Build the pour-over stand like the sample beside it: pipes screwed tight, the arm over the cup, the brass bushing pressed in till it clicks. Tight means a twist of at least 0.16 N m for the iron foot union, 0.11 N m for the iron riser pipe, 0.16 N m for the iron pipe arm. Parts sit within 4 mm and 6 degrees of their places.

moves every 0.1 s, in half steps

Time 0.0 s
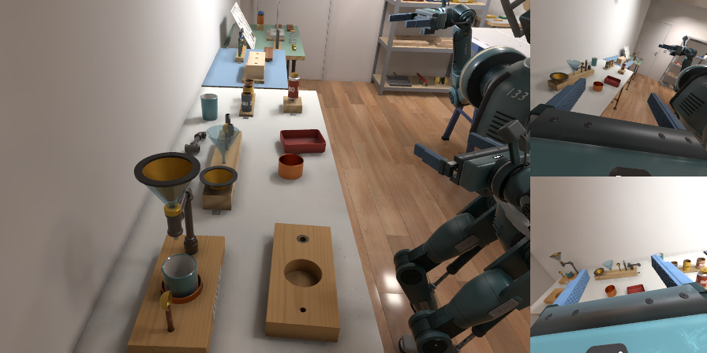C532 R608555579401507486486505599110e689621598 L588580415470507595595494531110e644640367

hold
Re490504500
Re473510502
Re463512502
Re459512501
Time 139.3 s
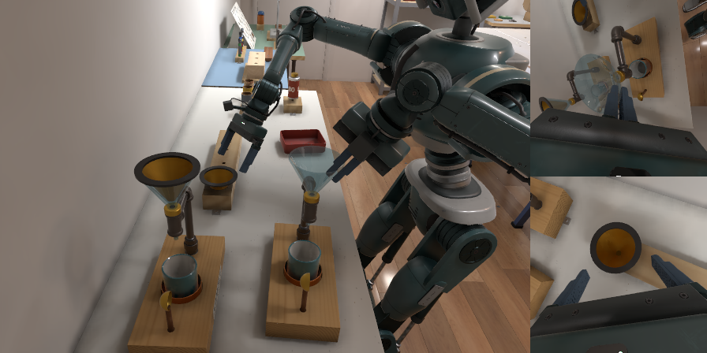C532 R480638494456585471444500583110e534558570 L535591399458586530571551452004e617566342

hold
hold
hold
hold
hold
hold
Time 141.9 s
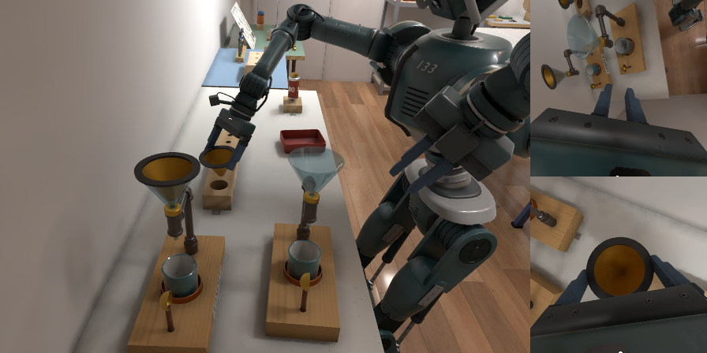C532 R473628484457585470441499581106e530555561 L553574369458586529571551452024e644561349

R535402459502486498500
R538404454502484498500
R540406452502482498500
R543406450502480498500e509454481
R543408450500482498500e510454477
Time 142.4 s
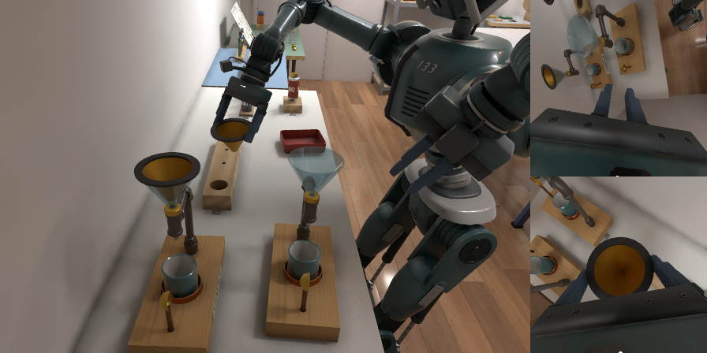C532 R484602471463586465429498570106e533543558 L553574369458586529571551452024e643561349

R543410448500482498500
R543414446500482498500
R546414443500482500500
R551420440500482500500
R553422436500482500500
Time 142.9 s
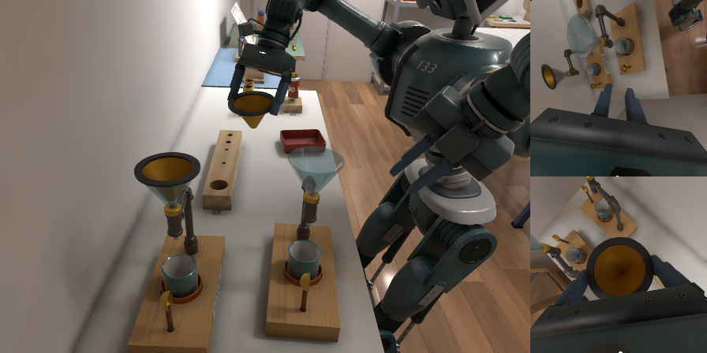C532 R495581457470587460419498559106e535533550 L553574369458586529571551452024e643561349

R558430433500482498500
R561438427500482498500
R564452421498482500500
R569464416498480502500e511476435
R573478415498480502500
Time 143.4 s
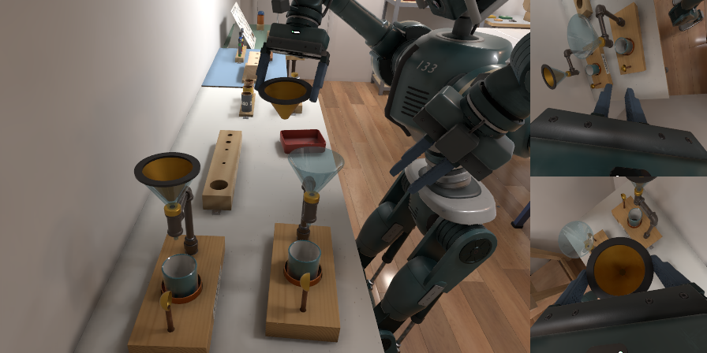C532 R514565434478586455409499542106e537526534 L553574369458586529571551452024e643561349

R575488413498480500500
R573498415498482500500
R568506418498484500500
R558508431498486502500
R543508448498488502500
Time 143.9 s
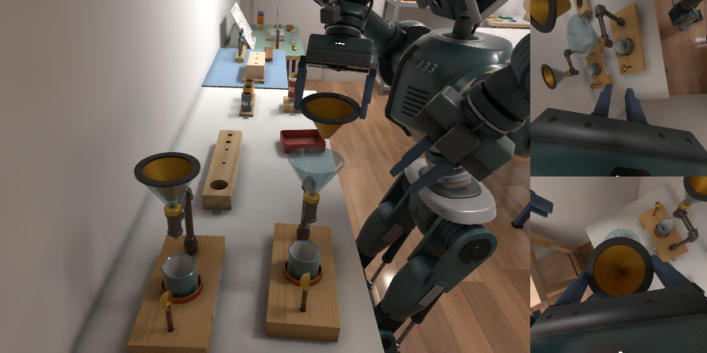C532 R532566413485586451404499527106e540525515 L553574369458586529571551452024e644561349

R523504473
hold
hold
hold
hold
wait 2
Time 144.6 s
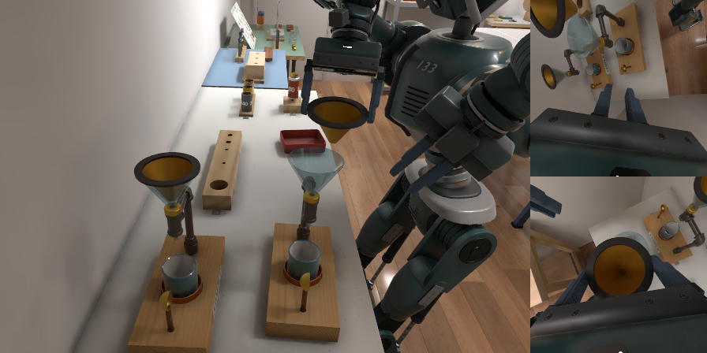C532 R534566411486586450403499526106e541525513 L553574369458586529571551452024e644561349

R481510481490500500500
R462522461482500501500
R458540459482500499500
R467552468486500500500
R483560483
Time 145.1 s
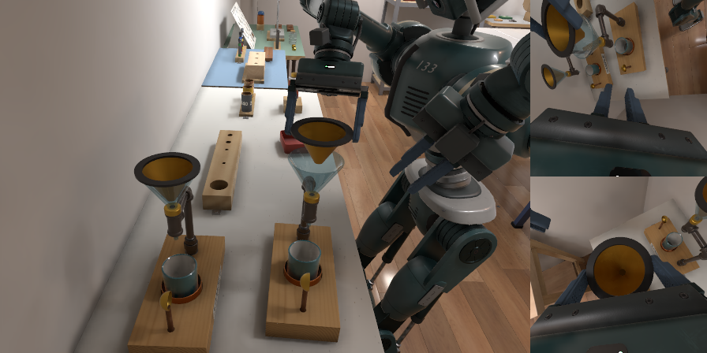C532 R526574403486579441403502526106e537533511 L553574369458586529571551452024e644561349

R495560495496500501500
R500546500
R500530502
R500516502
R500504500
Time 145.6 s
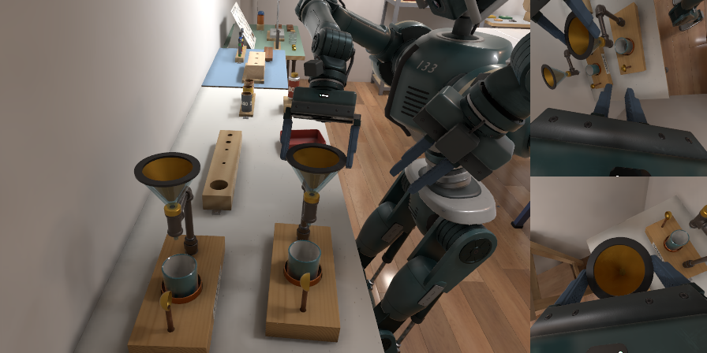C532 R525585403485578439403502526106e535537511 L553574369458586529571551452024e644561349

hold
hold
hold
R500498500500500500510
hold
R500498502
